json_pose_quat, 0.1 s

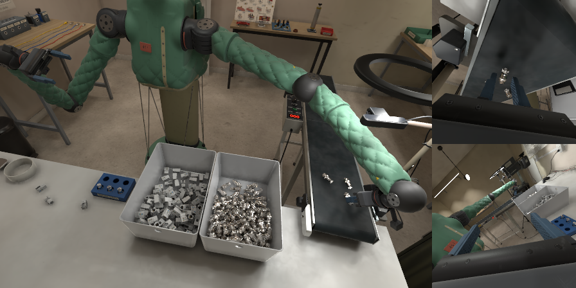R 527 -211 391, -1 100 -7, 92 -2 -39, 110. L 632 958 119, -47 -17 -87, 34 -94 0, 32. Base. Camera 1195 532 822, -70 -13 -70, -22 97 5
{"right": {"position": [0.527, -0.211, 0.391], "rotation": [0.569, -0.608, -0.408, -0.375], "gripper": 0.110}, "left": {"position": [0.632, 0.958, 0.119], "rotation": [0.045, 0.952, 0.165, -0.253], "gripper": 0.032}, "base": [0.000, 0.000, 0.000]}

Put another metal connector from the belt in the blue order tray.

{"right": {"position": [0.526, -0.211, 0.391], "rotation": [0.569, -0.607, -0.408, -0.375]}, "left": {"position": [0.632, 0.958, 0.104]}}
